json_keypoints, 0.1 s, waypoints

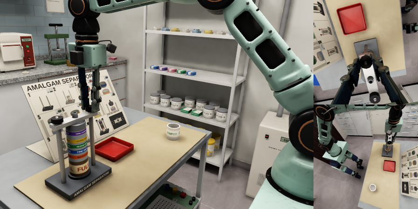R 605 151 252, 0 0 -100, -99 -11 0, 31. Base. Camera 25 579 502, 57 -75 -33, -79 -61 4
{"arm": {"points": [604.1, 150.3, 371.9, 629.8, 153.4, 252.0, 579.5, 147.9, 251.8]}, "base": [0.0, 0.0, 0.000]}

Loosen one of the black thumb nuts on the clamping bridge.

{"arm": {"points": [602.7, 150.4, 372.2, 620.4, 163.1, 252.5, 587.5, 138.9, 252.0]}, "base": [0.1, 0.3, 0.000]}
